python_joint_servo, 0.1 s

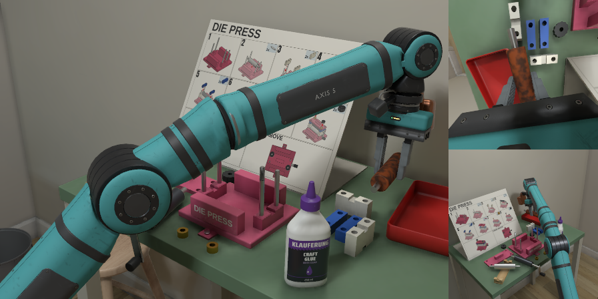R joints 43 40 37 -5 110 -37, 716 -642 110, -14 2 -99, 13 99 1, 33. Camera -274 -767 578, 82 40 -41, 43 -90 -1
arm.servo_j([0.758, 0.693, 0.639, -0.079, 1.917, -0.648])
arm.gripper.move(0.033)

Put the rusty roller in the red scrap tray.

arm.servo_j([0.781, 0.723, 0.607, 0.007, 1.946, -0.089])
arm.gripper.move(0.025)
